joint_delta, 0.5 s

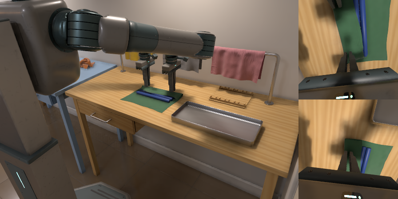R joints 71 41 -89 90 75 -78 -32, 633 -267 840, 0 0 -100, -99 13 0, 10. L joints 86 -4 -118 64 -81 63 -30, 644 -90 840, 0 0 -100, -99 13 0, 9. Torso joints 779. Base. Camera -428 -751 1419, 75 46 -48, 48 -87 -8

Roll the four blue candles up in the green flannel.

R495499499498495505501501 L497499496500494495504497
